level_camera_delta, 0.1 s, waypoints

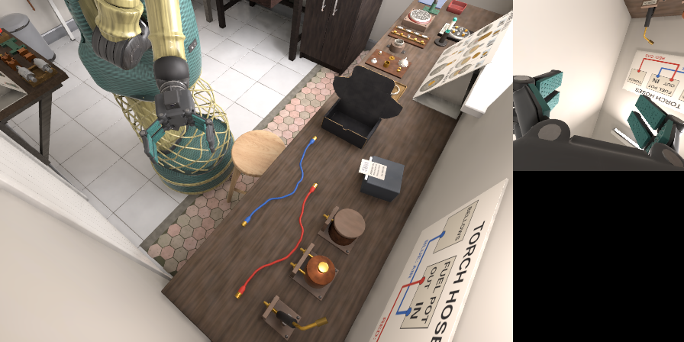R -166 475 325, 21 11 -97, 98 0 22, 112. Base. Camera 889, -1 86 51, 100 2 0

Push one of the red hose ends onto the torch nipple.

R499538500500500500500 B500500500
